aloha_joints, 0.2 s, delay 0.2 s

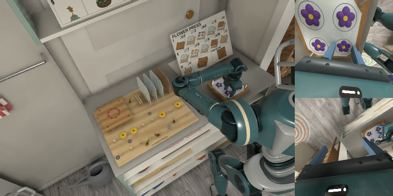R joints 156 51 -111 117 -41 102 -117, 286 -205 321, 0 0 -100, 0 100 0, 110. L joints 79 29 -83 116 -97 96 7, 365 64 37, 0 0 -100, -98 -18 0, 49. Torso joints 342. Base. Camera -301 538 980, 62 0 -79, -15 -98 -12
[1.385, 0.502, -1.447, 2.027, -1.701, 1.673, 0.123, 0.44, 2.718, 0.892, -1.941, 2.037, -0.712, 1.773, -2.042, 1.00, 0.342, 0.000, 0.000, 0.000]

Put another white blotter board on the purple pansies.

[1.407, 0.506, -1.427, 2.032, -1.670, 1.691, 0.118, 0.44, 2.718, 0.892, -1.941, 2.037, -0.712, 1.772, -2.042, 1.00, 0.342, 0.000, 0.000, 0.000]
